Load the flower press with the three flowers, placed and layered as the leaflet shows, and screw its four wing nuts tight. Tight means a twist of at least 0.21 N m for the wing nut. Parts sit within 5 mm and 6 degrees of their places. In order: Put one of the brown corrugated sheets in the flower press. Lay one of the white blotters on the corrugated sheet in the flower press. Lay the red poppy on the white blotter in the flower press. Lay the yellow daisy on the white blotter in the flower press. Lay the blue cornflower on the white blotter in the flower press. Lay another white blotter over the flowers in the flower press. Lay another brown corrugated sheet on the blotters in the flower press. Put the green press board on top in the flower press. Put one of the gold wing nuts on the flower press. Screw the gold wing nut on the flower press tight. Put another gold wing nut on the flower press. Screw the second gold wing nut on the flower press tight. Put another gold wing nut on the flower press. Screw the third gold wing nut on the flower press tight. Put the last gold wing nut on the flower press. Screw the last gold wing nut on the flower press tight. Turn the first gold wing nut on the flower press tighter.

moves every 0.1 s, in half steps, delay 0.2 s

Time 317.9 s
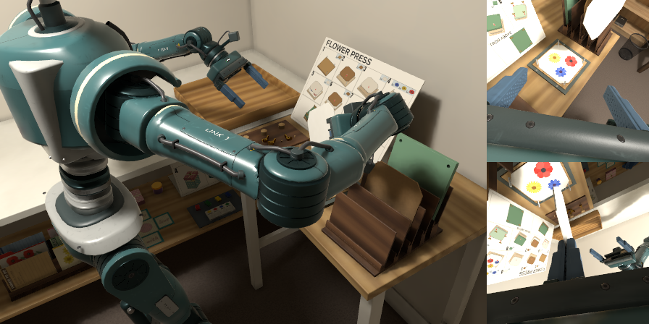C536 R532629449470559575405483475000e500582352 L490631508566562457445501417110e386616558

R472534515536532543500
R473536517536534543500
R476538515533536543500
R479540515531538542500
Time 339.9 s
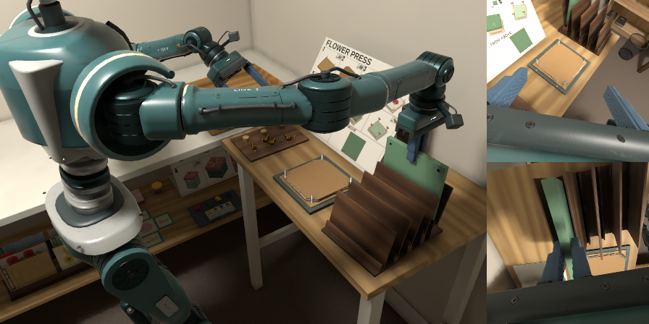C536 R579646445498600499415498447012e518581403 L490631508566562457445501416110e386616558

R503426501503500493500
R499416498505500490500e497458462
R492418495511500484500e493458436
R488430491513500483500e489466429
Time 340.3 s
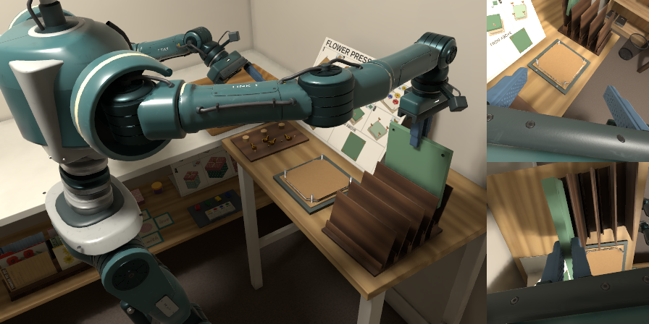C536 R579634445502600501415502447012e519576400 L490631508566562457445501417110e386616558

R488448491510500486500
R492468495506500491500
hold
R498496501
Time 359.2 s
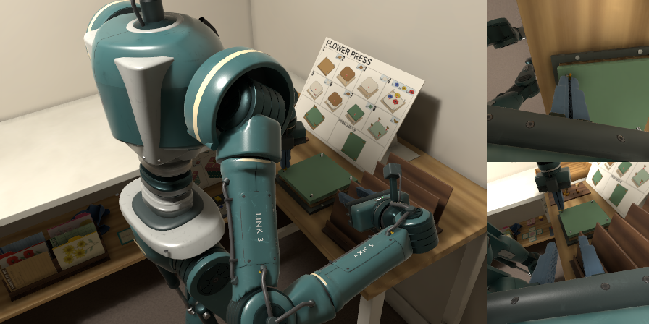C536 R537649421471538588595500532032e487628337 L507681491499600501599501516002e446631534

hold
hold
L499504498500546500500
L499504498500594500500
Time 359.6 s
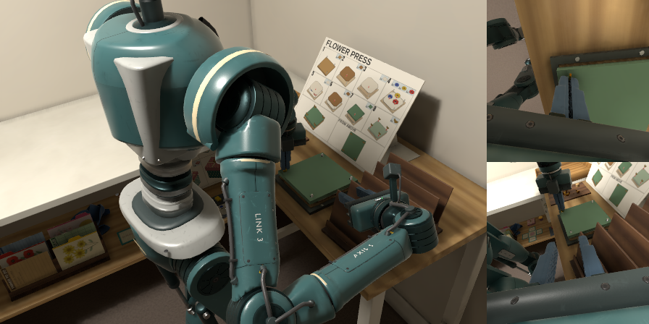C536 R537649421471538588595500532032e487628337 L507682491499600501599501516002e446632534

L499504498498610501500
L499504498498610501500
L499504498500612500500
L499504498498612501500
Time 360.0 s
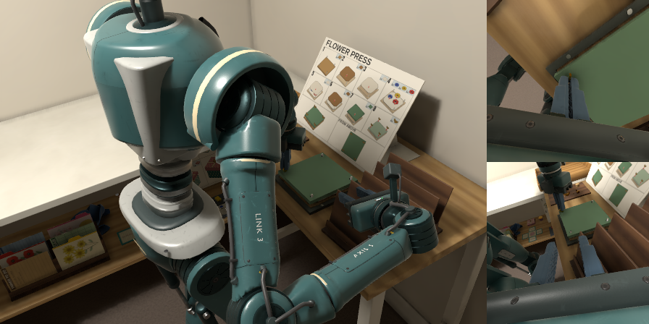C536 R537649421471538588595500532032e487628337 L507682492499600501589501454002e448627537

L499504498498612501500
L498504497498612501500
L498504497498612501500
L498504497498612501500
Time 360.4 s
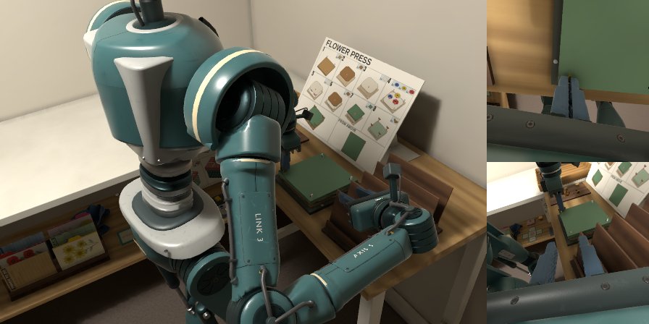C536 R537649421471538588595500532032e487628337 L507682492499600501526501403002e452620541

L498504497498612501500
L498504497498612501500
L498504497498612501500
L498504497498614501500
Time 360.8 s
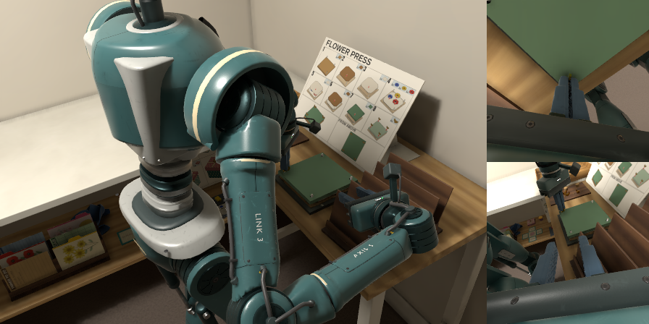C536 R537649421471538588595500532032e487628337 L507682492500600501446501416002e455613543

L498504497498612501500
L498504497498596501536
L498504497500516500500
L500504496500430500500
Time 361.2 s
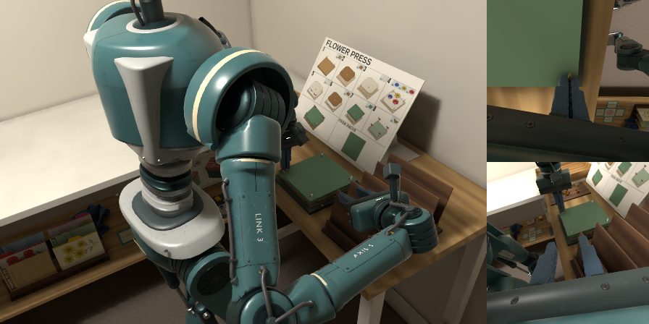C536 R537649421471538588595500532032e487628337 L507682492499600501402500481002e459607545

L502504499500390500500
L501504502501382502500
L500502500500380500500
L500502500502380499500
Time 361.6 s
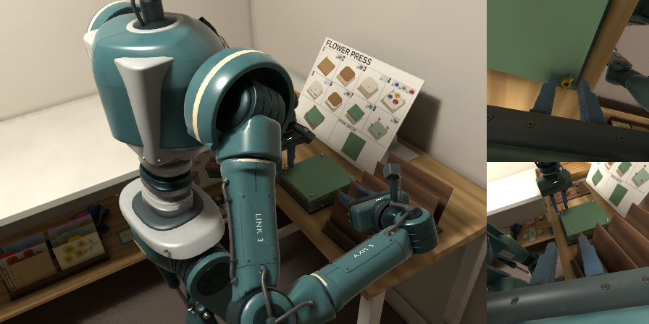C536 R537649421471538588595500532032e487628337 L507683491499600501422500437035e458610544

L500504500502380499500e485528491
L500504500500382500500
L501504502500382500500
L501504502503380501500
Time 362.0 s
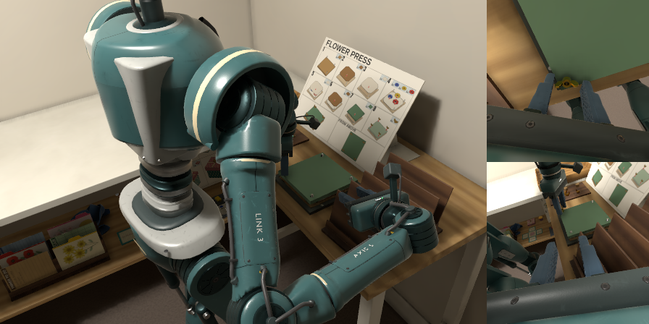C536 R537649421471538588595500532032e487628337 L507683491499600501501501400038e454617542

L500504500503382501500
L500504500502380499462
L500504500502380499500
L500502500500398500500
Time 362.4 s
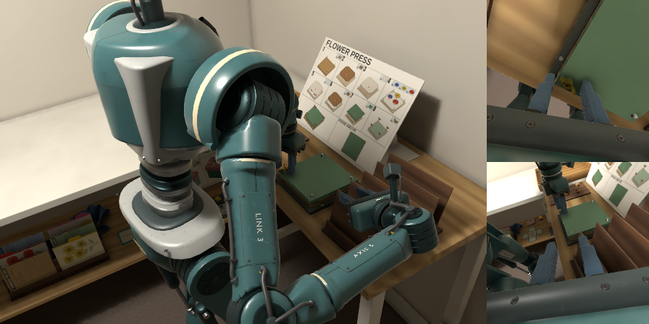C536 R537649421471538588595500532032e487628337 L507684492499600501585502448036e449626538

L500500500500480500500
L500500500500570500500
L500500500500612500500
L500500500500620500500
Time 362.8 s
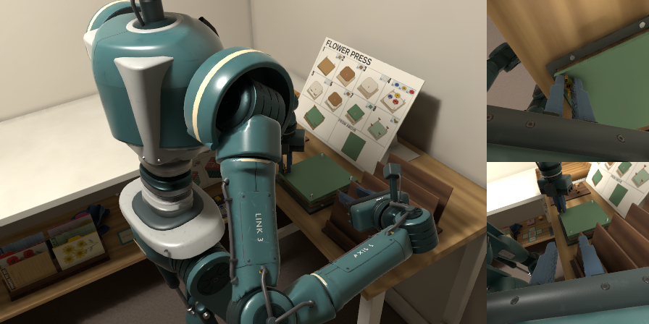C536 R537649421471538588595500532032e487628337 L507685491499600501596501473012e447629535

L500500500498620501500
L502500499498620501500
L501500497500620500500
L501500497497620499500
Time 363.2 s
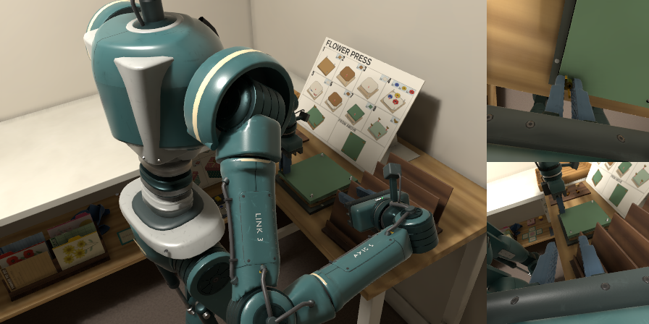C536 R537649421471538588595500532032e487628337 L507685492499600501539502408012e451622540

L501500497497620499500
L501500497498618501500
L501500497498620501500
L500500496497620499500
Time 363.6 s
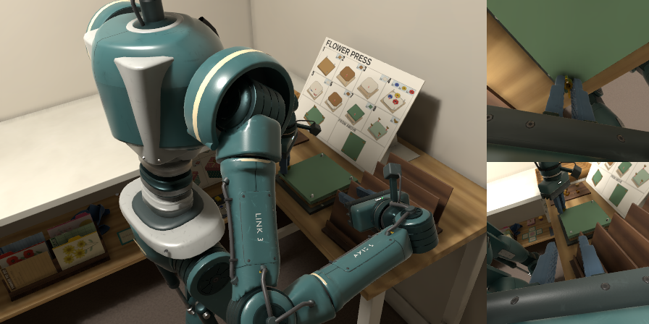C536 R537649421471538588595500532032e487628337 L507685492499600501453501412012e455615543

L500500496497620499500
L498500497498602501527
L498500497498520501500
L498500497500430500500
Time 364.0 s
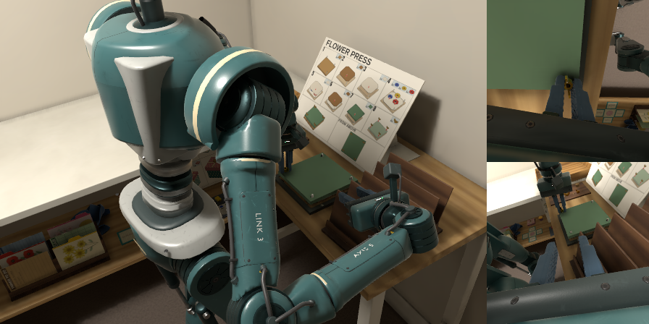C536 R537649421471538588595500532032e487628337 L507685492499600502402500481012e459608544

L500500500500388500500
L501500502500380500500
L501500502502382499500e485526495
L500500500502380499500
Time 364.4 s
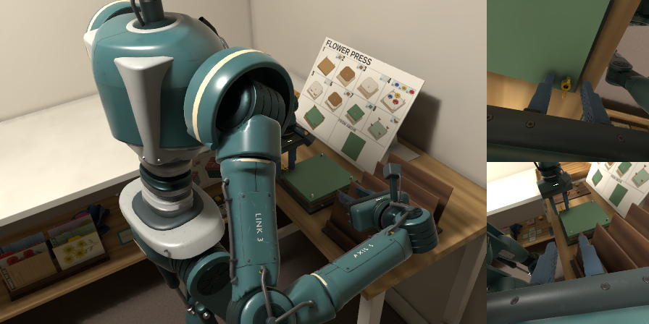C536 R537649421471538588595500532032e487628337 L507685491499600501422500437039e458610543

L500500500500380500500
L501500502500380500500
L501500502503382501500
L501500502503380501500
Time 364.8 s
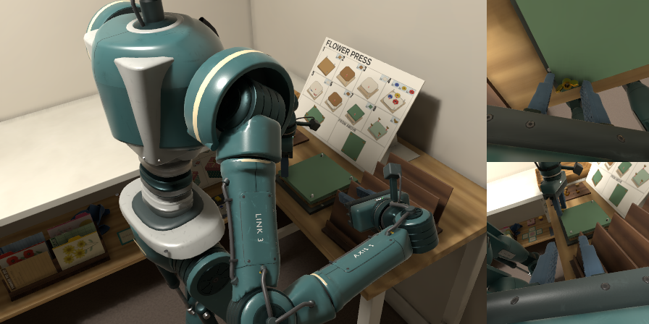C536 R537649421471538588595500532032e487628337 L507684491499600501501501400039e454617542

L500500500502382499500
L500500500500382500462
L500500500500382500500
L500502500502390499500
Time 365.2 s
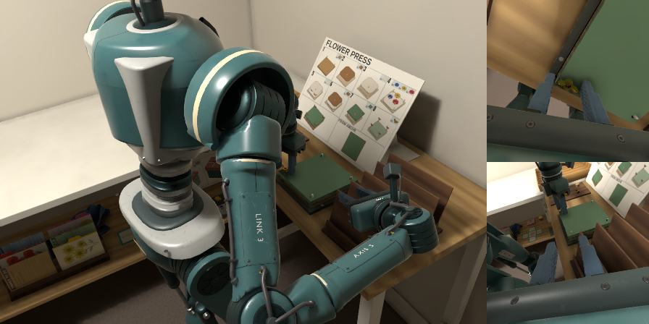C536 R537649421471538588595500532032e487628337 L507684491499600501579501438039e450624539

L500502500502432499500
L500500500500476500500
hold
hold
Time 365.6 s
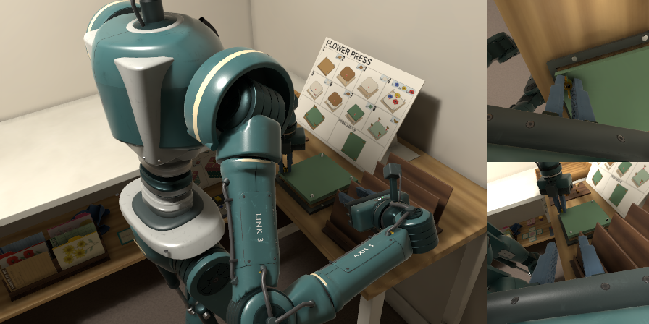C536 R537649421471538588595500532032e487628337 L507685491499600501600501498012e446631534

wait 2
L500500500500550500500
L500500500500600500500
L500500500500618500500
L499500498500618500500
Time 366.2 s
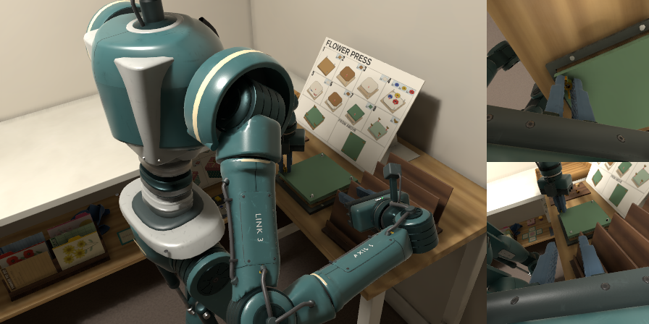C536 R537649421471538588595500532032e487628337 L507685491499600501596501473012e447630535

L499500498498620501500
L499500498498620501500
L499500498500620500500
L499500498498618501500
